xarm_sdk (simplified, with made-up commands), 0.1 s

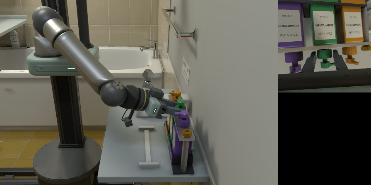R 577 555 150, -23 90 -36, -97 -25 0, 42. Camera 1324 417 572, -90 1 -44, 1 100 0
arm.set_servo_cartesian([577.0, 555.3, 150.1, 179.6, 68.8, -76.2])
arm.set_gripper_position(323)

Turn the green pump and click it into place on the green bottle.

arm.set_servo_cartesian([575.9, 555.0, 149.9, 179.5, 68.8, -76.2])
arm.set_gripper_position(384)
